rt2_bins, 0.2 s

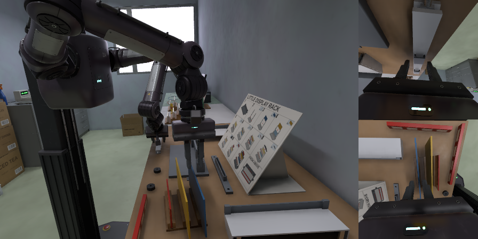R 520 -311 151, 2 -9 -100, -98 -22 0, 22. L 312 185 26, -10 66 -74, -99 -14 1, 46. Base. Camera 536 -811 416, -10 96 -26, 99 9 -5

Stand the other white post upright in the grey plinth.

0 128 128 128 128 128 128 205 128 128 124 128 128 128 148 128 128 128
